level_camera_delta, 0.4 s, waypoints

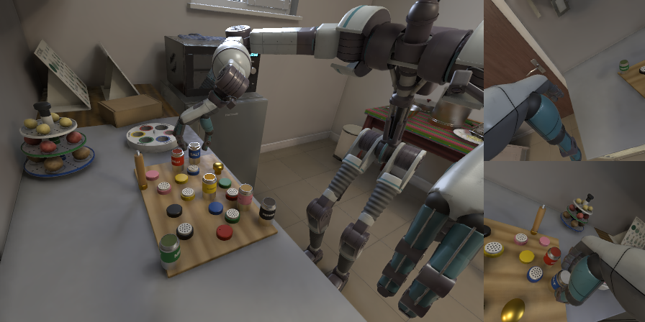R -127 410 734, 0 100 0, -100 0 -7, 48, tips 22 24 153, 30 92 155, 6 93 154. L 246 232 185, 0 100 0, 79 0 62, 119, tips 22 14 152, 30 -130 154, 6 -130 154. Base. Camera 1311, 5 53 85, 100 -10 0

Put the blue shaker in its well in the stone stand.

R500509500500500500493t500501501i500498500m500498500 L500500500 B500500500
